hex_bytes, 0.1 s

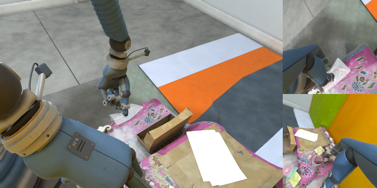R -54 491 214, 0 100 0, 97 0 -23, 154, tips 26 -17 196, 37 167 198, 7 168 200, -22 168 194. L -47 736 662, 24 73 -64, 54 -65 -54, 4, tips 27 -54 196, 30 -96 198, 11 -72 101, -19 -69 90. Camera 741, 4 69 73, 100 -5 0

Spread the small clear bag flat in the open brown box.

8008008008008008000008008008008008008008008008008008008008008008007F3800806FFF8017EC7FA800800800800800800800800800
